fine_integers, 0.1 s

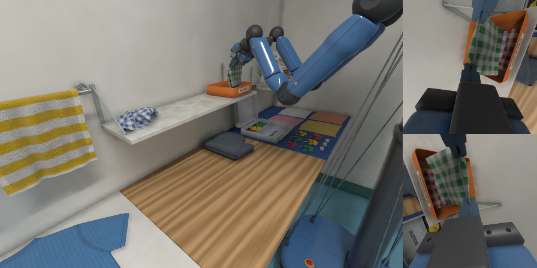R 661 -53 1319, 73 30 -62, 65 0 76, 3. L 660 61 1318, 73 -29 -62, -65 0 -76, 3. Base. Camera 23 1003 1408, 64 -65 -41, -73 -68 -6
66090,-5316,131949,16508,19010,10921,349,66007,6125,131836,-16633,18949,-10813,307,0,0,0

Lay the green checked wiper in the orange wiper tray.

66904,-5393,129375,17164,19496,10402,0,66815,6045,129256,-17212,19390,-10323,0,5,-6,-6
